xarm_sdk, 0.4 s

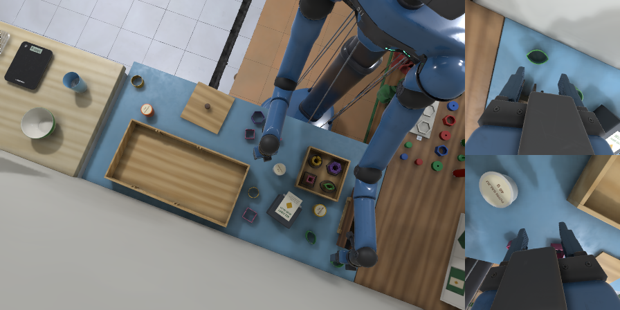R 485 6 87, 3 2 -100, 86 -51 2, 63. L 570 575 96, 20 15 -97, 60 -80 0, 68. Base. Camera 724 44 1371, -11 -10 -99, -72 70 0
right.set_servo_cartesian([485.3, 6.4, 86.8, 179.1, -1.8, 59.0])
right.set_gripper_position(566)
left.set_servo_cartesian([570.1, 575.1, 96.1, 179.8, -14.6, 37.1])
left.set_gripper_position(616)
base.move(0.0, 0.0, 0.0)

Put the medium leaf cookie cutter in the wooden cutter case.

right.set_servo_cartesian([485.1, 6.4, 87.1, 179.1, -1.8, 59.0])
left.set_servo_cartesian([586.8, 604.5, 56.5, 179.9, -15.1, 37.9])
base.move(-0.1, -0.1, 0.0)
